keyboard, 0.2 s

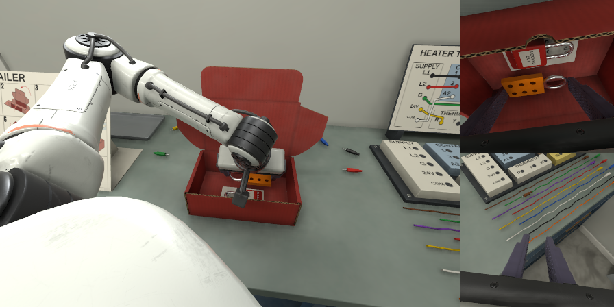R 430 257 85, 50 78 39, 62 0 -79, 30. L 53 398 423, 8 81 58, -99 0 13, 114. Base. Head 52 38. Camera 442, 0 62 79, 100 0 0

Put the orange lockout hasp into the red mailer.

L> a1 f20 w1 x10
